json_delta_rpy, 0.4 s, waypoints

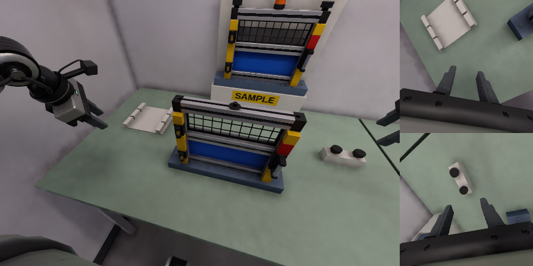R 513 -367 204, 28 0 -96, -93 23 -28, 54. L 377 390 195, 42 0 -91, -67 -68 -31, 41. Base. Head 15 45. Camera 119 21 479, 68 18 -71, 26 -97 0

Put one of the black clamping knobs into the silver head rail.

{"right": {"position": {"x": 60.3, "y": -61.1, "z": -91.9}, "rotation": {"roll": -0.2, "pitch": 16.5, "yaw": 12.7}}, "left": {"position": {"x": -0.1, "y": 0.1, "z": 0.0}}, "base": {"forward": 0.1, "left": 0.0, "turn_left": 0.0}}
